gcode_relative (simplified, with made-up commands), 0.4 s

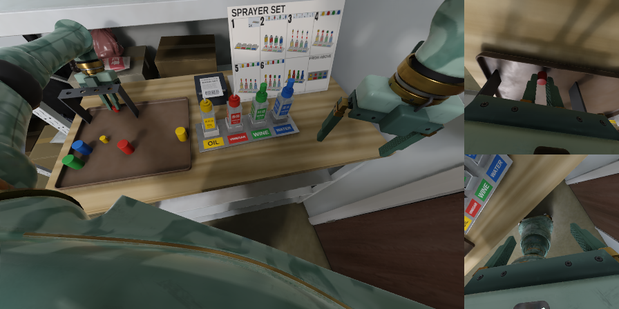R 398 -156 202, -1 0 -100, 0 -100 0, 110. L 453 600 33, -29 -14 -95, 41 -91 1, 18. Base. Head 18 60. Camera 153 21 458, 48 15 -87, 31 -95 0

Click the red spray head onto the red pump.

T2 G91 G1 X17.1 Y7.9 Z50.8 A0.0 B0.0 C0.0 S0.0
